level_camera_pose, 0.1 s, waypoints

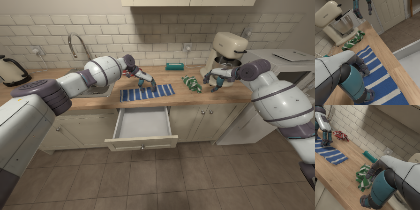R 349 406 589, -9 97 23, -33 -25 91, 56, tips 21 20 153, 30 97 155, 6 96 155. L -81 509 678, 0 100 1, -98 0 -20, 51, tips 21 -22 153, 30 -94 155, 6 -94 154. Base. Head -5 45. Camera 1448, 0 71 71, 100 0 0
R587601397491597523467475591056t500500500i500500500m500500500 L480627419500600501402500480051t500500500i500500500m500500500 B500500500 E500500

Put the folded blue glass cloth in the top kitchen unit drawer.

R587601397491597524467475591057t500501500 L480628419500600500402500479052
